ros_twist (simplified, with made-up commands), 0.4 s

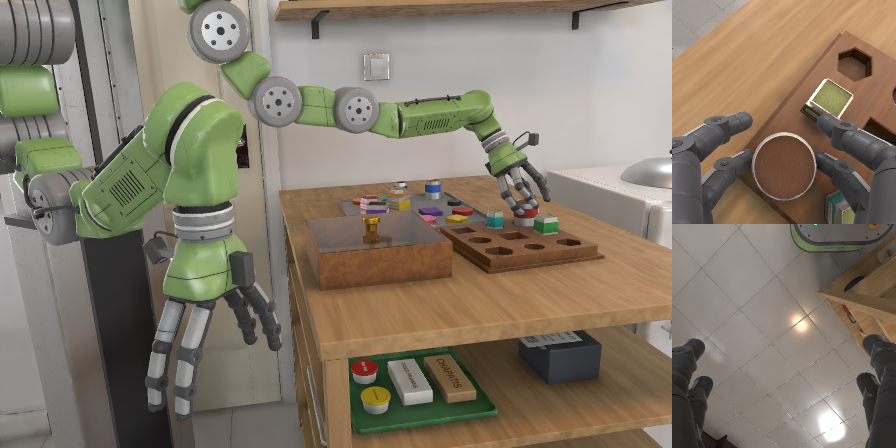R 451 -267 927, 0 0 -100, -1 100 0, 126, tips 18 -74 147, 18 74 147, -18 74 147, -18 -74 147. L 615 597 924, 57 -10 -82, -18 -98 -1, 53, tips 18 35 147, 18 -34 147, -18 -32 146, -18 33 146. Base. Camera 830 -648 1226, -49 83 -27, 87 50 -4

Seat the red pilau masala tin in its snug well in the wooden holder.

right_twist: {linear: {x: 0.000, y: 0.001, z: 0.000}, angular: {x: 0.00, y: 0.00, z: 0.00}}
right_gripper: {position: 0.126}
right_thumb: {thumb_x: 0.000, thumb_y: 0.000, thumb_z: 0.000}
right_index: {index_x: 0.000, index_y: 0.000, index_z: 0.000}
right_middle: {middle_x: 0.000, middle_y: 0.000, middle_z: 0.000}
right_ring: {ring_x: 0.000, ring_y: 0.000, ring_z: 0.000}
left_twist: {linear: {x: 0.000, y: 0.001, z: 0.000}, angular: {x: -0.01, y: 0.00, z: 0.01}}
left_gripper: {position: 0.067}
left_thumb: {thumb_x: 0.000, thumb_y: 0.005, thumb_z: 0.000}
left_index: {index_x: 0.000, index_y: -0.005, index_z: 0.000}
left_middle: {middle_x: 0.000, middle_y: -0.026, middle_z: 0.002}
left_ring: {ring_x: 0.000, ring_y: 0.021, ring_z: 0.004}
cmd_vel: {linear: {x: 0.000, y: 0.000}, angular: {z: 0.000}}
